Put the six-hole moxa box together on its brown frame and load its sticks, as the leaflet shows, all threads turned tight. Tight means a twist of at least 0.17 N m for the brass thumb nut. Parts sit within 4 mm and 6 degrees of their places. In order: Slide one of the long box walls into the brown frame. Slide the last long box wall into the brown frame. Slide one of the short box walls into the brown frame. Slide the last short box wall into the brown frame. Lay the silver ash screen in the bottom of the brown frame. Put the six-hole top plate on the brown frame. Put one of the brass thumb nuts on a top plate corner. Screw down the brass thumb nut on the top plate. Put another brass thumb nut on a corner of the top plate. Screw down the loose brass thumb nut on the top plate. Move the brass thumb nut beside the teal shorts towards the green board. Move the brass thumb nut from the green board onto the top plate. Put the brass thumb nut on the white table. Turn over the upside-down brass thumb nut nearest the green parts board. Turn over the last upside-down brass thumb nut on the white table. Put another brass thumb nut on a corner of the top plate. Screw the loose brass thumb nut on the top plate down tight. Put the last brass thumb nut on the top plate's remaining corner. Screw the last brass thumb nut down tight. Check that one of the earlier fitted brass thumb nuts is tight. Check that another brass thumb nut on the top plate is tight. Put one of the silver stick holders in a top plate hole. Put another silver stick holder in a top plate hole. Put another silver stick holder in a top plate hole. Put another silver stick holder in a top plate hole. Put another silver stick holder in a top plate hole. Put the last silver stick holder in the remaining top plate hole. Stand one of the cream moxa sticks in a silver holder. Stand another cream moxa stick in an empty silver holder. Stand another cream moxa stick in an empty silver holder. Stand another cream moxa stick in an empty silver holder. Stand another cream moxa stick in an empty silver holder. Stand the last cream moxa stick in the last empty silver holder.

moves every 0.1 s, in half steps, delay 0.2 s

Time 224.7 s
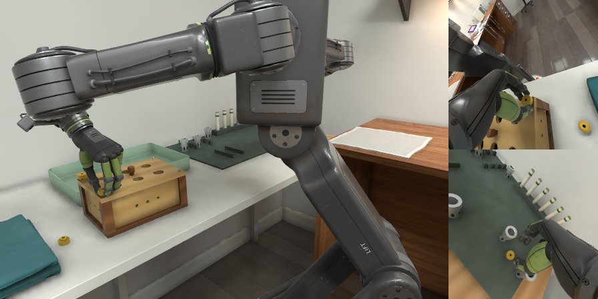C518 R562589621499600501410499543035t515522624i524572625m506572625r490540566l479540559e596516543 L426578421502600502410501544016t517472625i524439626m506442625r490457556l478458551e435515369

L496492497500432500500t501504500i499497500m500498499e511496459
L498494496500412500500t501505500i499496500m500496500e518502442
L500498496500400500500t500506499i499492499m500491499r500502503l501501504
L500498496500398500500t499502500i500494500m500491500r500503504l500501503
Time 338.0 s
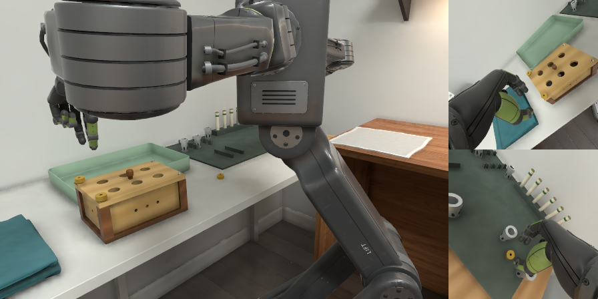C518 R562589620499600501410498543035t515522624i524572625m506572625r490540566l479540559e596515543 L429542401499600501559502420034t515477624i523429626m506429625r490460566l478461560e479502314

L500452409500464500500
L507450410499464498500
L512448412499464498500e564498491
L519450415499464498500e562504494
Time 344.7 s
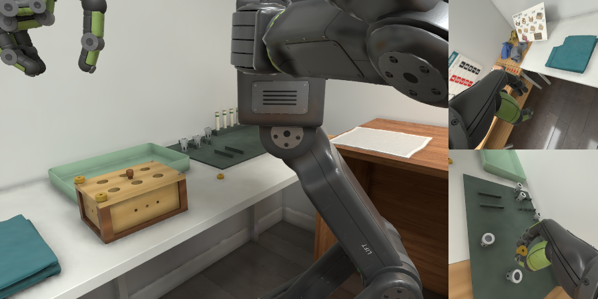C518 R541571599499600501400499492016t515530624i523558625m507563625r490542556l478542551e600505541 L456504332499600500599501513034t515477624i523429626m506429625r490460566l478461560e537501311

R451488437500464500500
R450490433500462500500
R450492433498464501500
R450492431498464501500
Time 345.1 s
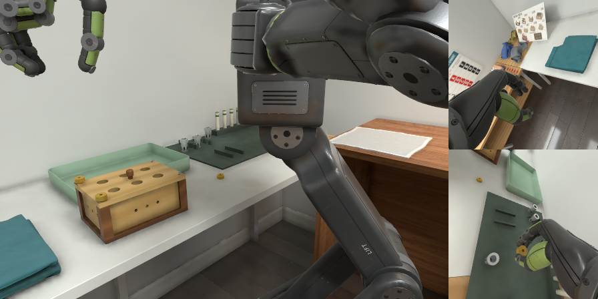C518 R529568583499600502408500461016t515530624i523558625m507563625r490542556l478542551e599503542 L456504332499600500599501513034t515477624i523429626m506429625r490460566l478461560e537501311

R451494428500464500500
R451496428500464500500
R452496425497464499500
R451496424497464499500
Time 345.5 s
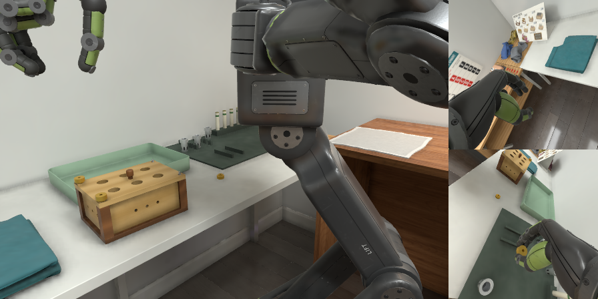C518 R519567569498600501420500440016t515530624i523558625m507563625r490542556l478542551e596503545 L456504332499600500599501513034t515477624i523429626m506429625r490460566l478461560e537501311

R451498424500464500500
R452500421500464500500
R454500416498464501500
R454500416498466501500i499494497m499489495r500501500
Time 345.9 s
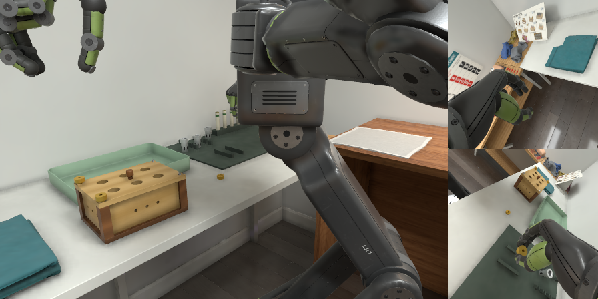C518 R509566552499600501440500420016t515530624i523558625m507563625r490542556l478542551e590502552 L456504332499600500599501513034t515477624i523429626m506429625r490460566l478461560e537501311

R454502416500464500500
R453502414500464500500
R453502409498464501500
R455504408498464501500
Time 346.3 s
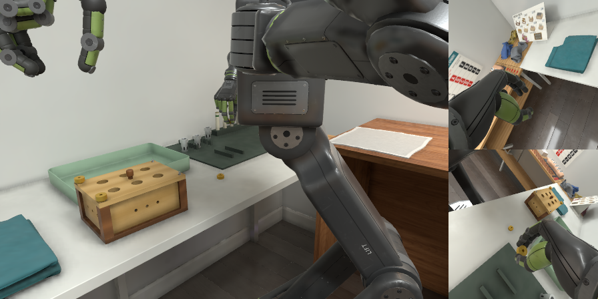C518 R499567533499600501464500407015t515530624i524558625m506562625r490543556l478542551e577501562 L456504332499600500599501513034t515477624i523429626m506429625r490460566l478461560e537501311

R457504408498464501500
R456504406498466501500
R456506406500466500500e355504518
R460506406500466500500i499495499e345500498
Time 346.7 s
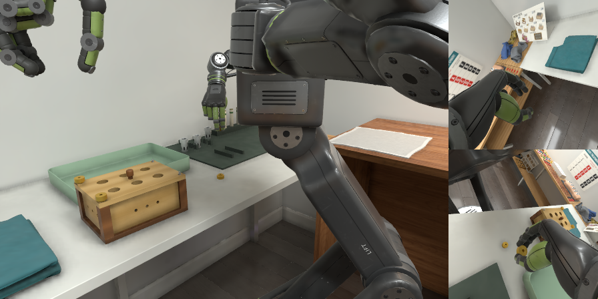C518 R490568513499600500491500400015t515530624i524558624m506562625r490543556l478542551e553502571 L456504332499600500599501513034t515477624i523429626m506429625r490460566l478461560e537501311

R460506406498466501500
R460506406498466501500
R462506405499466503500
R461508403499468503500
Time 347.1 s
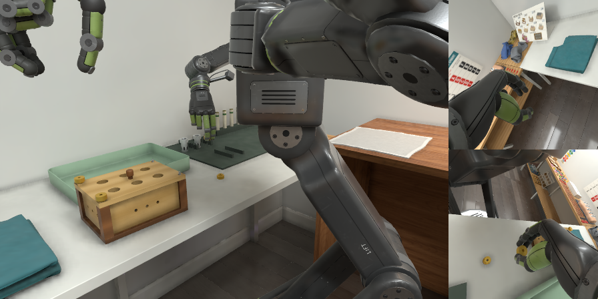C518 R481569491500600500517500402016t515530624i524558625m506562625r490543556l478542551e519503571 L456504332499600500599501513034t515477624i523429626m506429625r490460566l478461560e537501312

R464508404498468501500e377512427
R467508405498468501500e386508413
R468510407498470501500e401514408
R468510409500470500500e415522404
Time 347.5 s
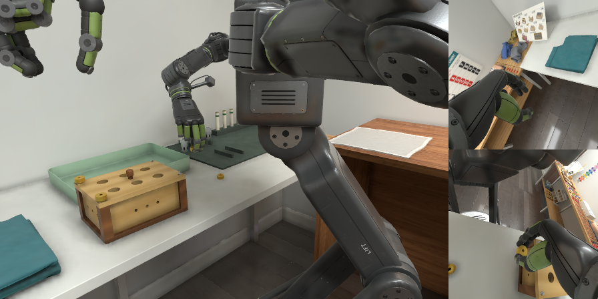C518 R473571469499600499542500409016t515530624i524558625m506562625r490543556l478542551e489507557 L456504332499600500599501513034t515477624i523429626m506429625r490460566l478461560e537500311

R475508426498476501500e439514421
R485508447498482501500e460508442
R494504474e481506471
hold
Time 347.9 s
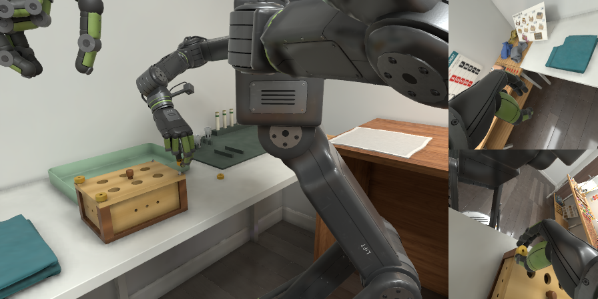C518 R466574448500600499562499421016t515530624i524558625m506562625r490543556l478542551e468510534 L456504332499600500599501513034t515477624i523429626m506429625r490460566l478461560e537501311

hold
hold
hold
hold
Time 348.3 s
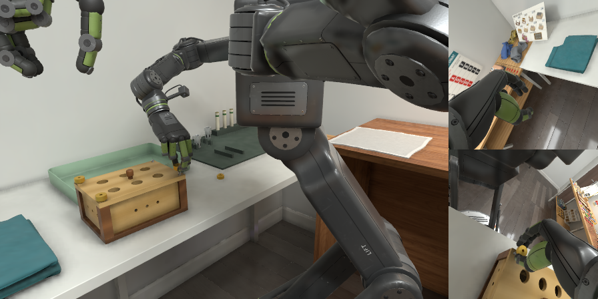C518 R465574446500600499563499423016t515530624i524558625m506562625r490543556l478542551e468511533 L456504332499600500599501513034t515477624i523429626m506429625r490460566l478461560e537501311

hold
R502500504
hold
hold
